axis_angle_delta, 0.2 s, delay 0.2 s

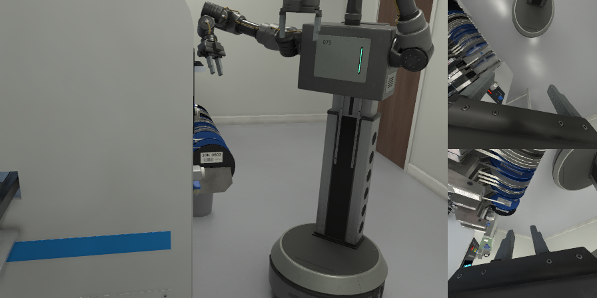R 365 -430 1098, 34 52 -79, -94 22 -26, 34. L 455 -37 1276, 0 0 -100, 0 100 0, 110. Camera 1847 614 1416, -78 -53 -34, -57 82 3

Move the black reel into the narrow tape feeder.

right position: 6.1 6.2 -6.9; rotation: -0.67 -0.39 0.64 23.9
left position: 0.0 -0.1 0.0
